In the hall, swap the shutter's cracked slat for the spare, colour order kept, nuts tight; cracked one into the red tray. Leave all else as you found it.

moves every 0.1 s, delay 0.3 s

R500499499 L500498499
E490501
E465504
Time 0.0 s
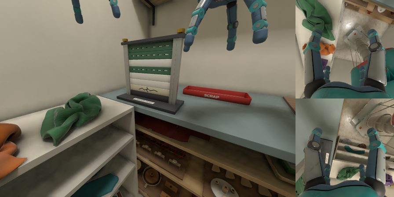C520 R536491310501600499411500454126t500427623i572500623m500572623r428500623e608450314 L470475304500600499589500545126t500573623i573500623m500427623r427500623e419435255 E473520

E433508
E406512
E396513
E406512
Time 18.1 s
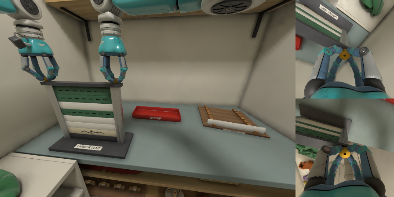C521 R473517336500600500581500441020t500483623i517500622m500517622r483500622e538467302 L406515345500600500465500406020t500516622i516500623m500483623r483500623e400466273 E488521

hold
hold
hold
hold
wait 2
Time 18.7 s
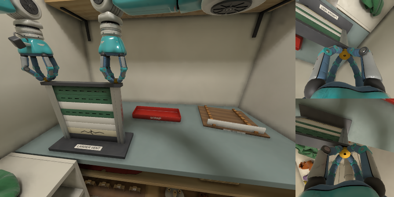C521 R473517336500600500581500441020t500483623i517500622m500517622r483500622e538467302 L406515345500600500465500406020t500516622i516500623m500483623r483500623e399466272 E488521

Rt500518489i476499485m500475484r524499485 Lt500483490i473499483m499527483r527499483
Rt500509496i488499494m500487494r512499494 Lt500491496i486500493m500514493r514500493
R500496499500501500500t500499500i500500501m500500501r500500501 L500497499500501500500t500501500i500500501m500500501r500500501
R500496499500502500500t500498500i501500500m500502500r499500500 L500497499500502500500t500502500i502500500m500499500r499500500
R500497498501507500500t500497500i503500500m500502500r498500500 L500498499500507500500t500503500i502500500m500498500r497500500
R500498499500525500500t500497500i503500499m500503499r497500499 L500499499500525500500t500503500i503500499m500497499r497500499
R500499499499543500500t500495499i505500499m500505499r495500499 L501498499500543500500t500506500i506500499m500494499r494500499
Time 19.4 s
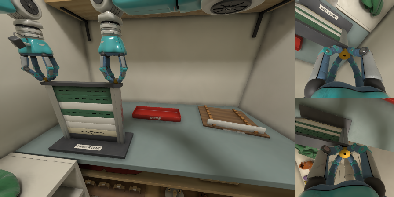C521 R473516336500600500580500440023t500482623i519500623m500519623r481500623e538467302 L406515345500600500464500407023t500518623i518500624m500482624r482500624e399466273 E488521

R500499499499552500500t500496500i505500500m500505500r494500500 L500498499500552500500i506500499
R501499499500554500500t500497500i503500500m500503500r496500500 L500498499500554500500t500503500i504500500m500496500r496500500
R501499499500554500500i501500501r498500501e500498501 L501499498500554501500
R500498499499553500500 L501499498500554501500
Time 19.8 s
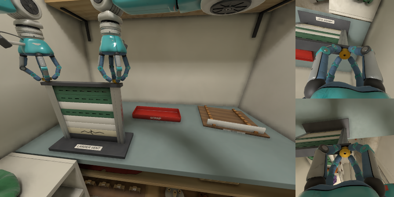C521 R473516336500600500545500411031t500478623i522500622m500522622r478500622e538467302 L406515345500600500427500432031t500523623i522500623m500478623r478500623e400466273 E488521

R500498499499554500500 L500498499500554500500
R500499498499554500500 L500498499499554500500
R500499499499555500500e501498499 L501498499499555500500
R500498499499554500500 L501498499500554500500
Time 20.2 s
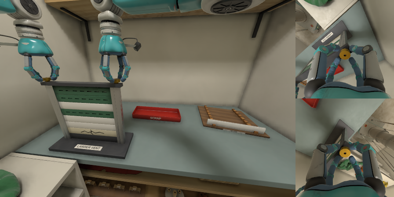C521 R473516336500600500457500410035t500476623i525500623m500525623r475500623e538467302 L405515345500600500401500517036t500524623i525500623m500475623r475500623e399467273 E488521

R500498499500554500500 L500498499500554500500
R500499499500554500500 L499498499500554500500
R501499499499554500500 L500498499500554500500
R501498499499554500500e499499500 L500498499500554500500
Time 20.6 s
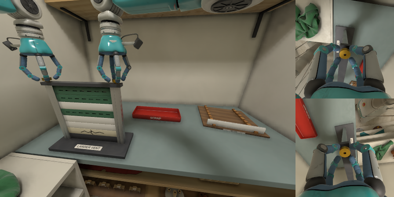C521 R473516336500600500408500460035t500476623i524500623m500525623r475500623e538466302 L406515345500600500437500577036t500524623i525500623m500475623r475500623e400467273 E488521

R500498499499554500500 L500498499500554500500
R500498499499554500500 L500498499500554500500
R500499499499554500500e500497499 L501498499500554500500
R500499499500554500500 L501499499500553500500
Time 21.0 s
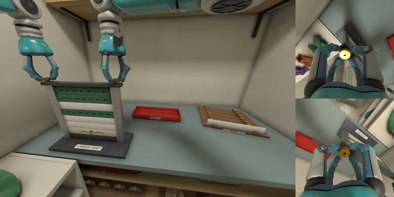C521 R473516336500600500413500548035t500476623i524500623m500525623r475500623e538467302 L405514345500600500523500597036t500524623i525500623m500475623r475500623e400467273 E488521

R501498499500554500500 L500498499500554500500
R501498499499554500500 L500498499500554500500
R500498499499554500500 L501498499500554501500
R500499499499554500500 L500499499500554501500
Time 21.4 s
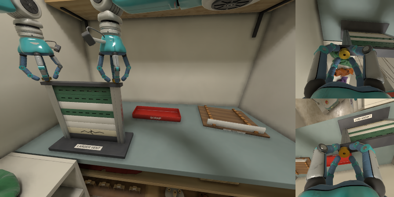C521 R473516336500600500475500597035t500476623i524500623m500525623r475500623e538466302 L406514345500600500587500550036t500524623i525500623m500475623r475500623e399467273 E488521

R500498499500554500500e500497500 L499499499500554500500
R500498499500554500500 L500498499499554500500
R500498499499554500500 L501498499499554500500
R500499499499554500500t500504500i495500500m500497501r504500500 L501498499500555500500t500497500i496500500m500504500r504500500
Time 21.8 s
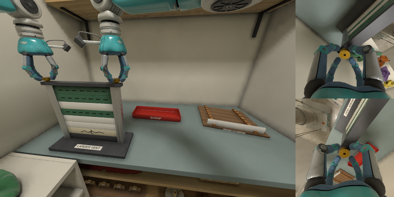C521 R473516336500600500554500584035t500476623i524500623m500525623r475500623e538466302 L405514345500600500596500472036t500524623i525500623m500475623r475500623e399467273 E488521

R500499499500554500500t500505500m500496501r505500500e500497500 L500498499500554500500t500496500i495500500m500505500
R500499499500547500500t500505500i494500500m500496500r505500500 L500499498500546500500t500496500i495500500r505500500
R501498499500509500500t500505500i494500500m500494500r505500500 L501498499500509500500t500496500i495500500m500505500r505500500
R501498499500468500500t500505500i494500500m500494500r505500500 L500498499500469500500t500496500i495500500m500505500r505500500
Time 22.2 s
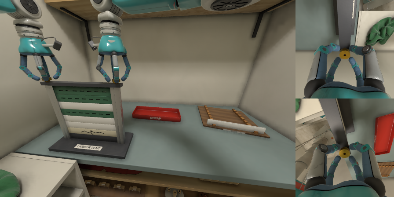C521 R473516336500600500596500529033t500477623i523500623m500524623r476500623e537466302 L406514345500600500554500416033t500523623i524500623m500477623r477500623e399467273 E488521

R500498499501450500500t500505500i494500500m500494500r501500500 L500498499500451500500t500496500i495500500m500505500r505500500
R500499499501447500500t500503499i496500498m500496498r504500498 L500499499500447500500t500498500i497500500m500501500r501500500
R501499499501446500500t500507496i489500494m500489494r513500494 L500499499500446500500t500496498i492500496m500508496r507500496
R501499499500447500500t500512493i482500490m500482490r520500490e499499500 L500499499501447500500t500491495i485500492m500515492r515500492
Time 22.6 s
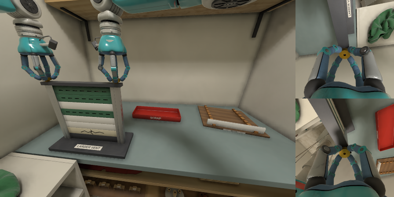C521 R473516336500600500591500542023t500482624i517500624m500519624r480500624e537465302 L406514345500600500565500424024t500519623i519500624m500481624r481500624e399467273 E488521

R501498499500447500500t500514492i480500489m500480489r521500489 L500499499501447500500t500487493i480500488m500521488r520500489
R500497499501446500500i481500489m500481490 L500498498501447500500m500519490
R501497500501446500500 L500497499500446500500i481500490
R501497500501447500500 L500497499500446500500
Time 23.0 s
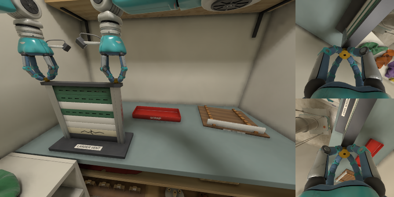C521 R473516336500600500532500595020t500483623i516500623m500517623r482500623e538466302 L406514345500600500600500494021t500517622i517500623m500483623r483500622e400467273 E488521

R501497500501447500500m500482490e499498500 L500497499501447500500
R500497500501446500500 L500497499501447500500
R500497500501447501500 L500497499501447500500
R500497501501446501500 L501497499500446500500
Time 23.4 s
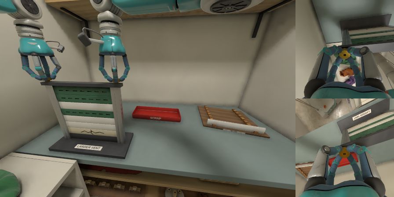C521 R473516336500600500453501588020t500483623i516500623m500517623r482500623e537466302 L406514345500600500573500568021t500517622i517500623m500483623r483500622e400467273 E488521

R500497501501446501500 L500497499500446500500
R500497500501446500500e500496499 L500498499501446500500
R500497500501446500500 L500498499501446500500
R499497501501446501500 L500497499501446500500
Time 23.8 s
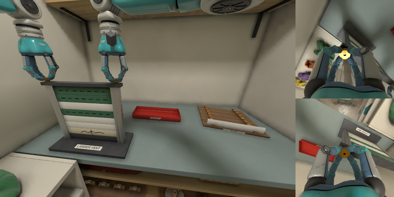C521 R473516336500600500404500527020t500483623i516500623m500517623r482500623e537467302 L406514345500600500502500600021t500517622i517500623m500483622r483500622e400466273 E488521

R499497501501446501500 L500497499500446500500
R499497500501446501500 L500497499500447499500
R499497500501446501500 L500497499501447499500
R499497500501446501500e499497500 L500497499501446500500
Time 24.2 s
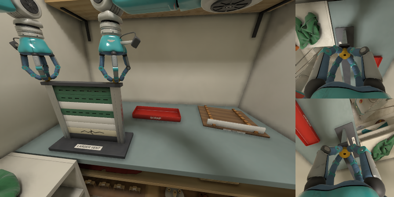C521 R473516336500600499409500458020t500484623i516500623m500517623r482500623e537466302 L405514345500600500436500577021t500517622i517500623m500483623r483500622e399466273 E488521

R499497500501446500500 L500497499500446500500
R498497499501446500500 L500497499500446500500
R499497499501446501500 L500497499500446500500
R499497499501446501500 L500497499501447500500
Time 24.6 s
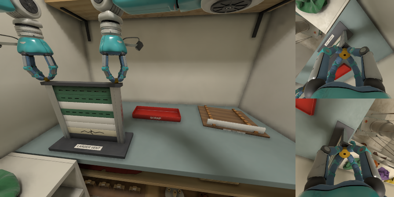C521 R473516336500600499468500405020t500484623i516500623m500518623r482500623e537467302 L405514345500600500400500507021t500517622i517500623m500483623r483500622e399466273 E488521

R499497499501447501500 L500497498501447500500
R499497499501450501500e501497500 L500497498500450500500
R499497499500468500500 L500497499500468500500
R499497499500489500500
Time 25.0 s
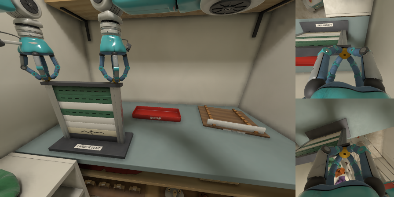C521 R473516336500600500555500416020t500484622i516500623m500518623r482500623e537467302 L406514345500600500432500426021t500517622i517500623m500483623r483500622e399466272 E488521

hold
hold
hold
hold
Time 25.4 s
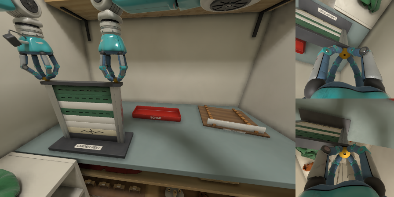C521 R473515336500600500576500435020t500484622i516500623m500518623r482500623e537466302 L406513345500600500455500410021t500517622i517500623m500483623r483500622e400465273 E488521

L500496498
hold
hold
R500498498500500500500
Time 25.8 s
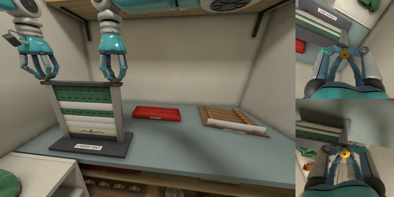C521 R473515336500600500576500435020t500484622i516500623m500518623r482500623e537466302 L406513345500600500455500411021t500517622i517500623m500483623r483500622e400465273 E488521

hold
hold
hold
Rt500511495i484499492m500484492r517499492 Lt500490495i484500491m500516492r515500492
R499497498501501501500t500505498i493500497m500493497r507500497 Lt500496498i493500497m500507497r507500497
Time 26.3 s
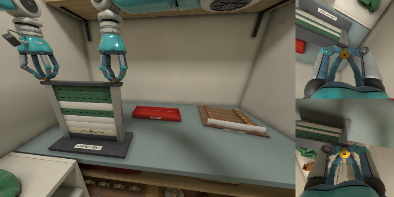C521 R473515336501600499576499435020t500484622i516500623m500518623r482500623e537466302 L406513345500600500455500411021t500517622i517500623m500483623r483500622e399465272 E488521

R499497498501502501500t500499500i501500500m500501500r499500500 L500496498500502500500t500501500i501500500m500499500r499500500
R499497498500507500500t500498500i502500500m500502500r498500500 L500496498500507500500t500502500i502500500m500498500r498500500
R499498498500525500500t500497500i503500500m500503500r497500500 L500497498500525500500t500503500i503500500m500497500r497500500
R500498499500543500500t500496500i503500500m500503500r496500500 L500498499500544500500t500504500i504500500m500497500r496500500
R501499499499552500500t500495500i506500499m500505500r495500500 L500500499500552500500t500504500i505500500m500495500r495500500
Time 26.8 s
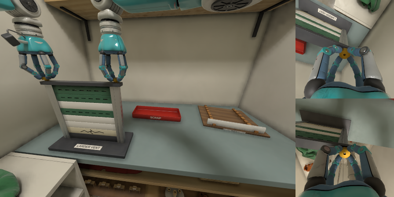C521 R473515336500600500573500431024t500482623i518500623m500520623r480500623e537466302 L405513345500600500451500413025t500519623i519500623m500481623r481500623e399465272 E488521

R500499499499554500500t500496500i506500499 L501500499499553500500t500504500
R500499499499554500500t500497500i504500500m500502500e499498500 L500499499499554501500
R501499499499554500500 L501498499500554500500
R501498499500554500500 L501499498500554500500
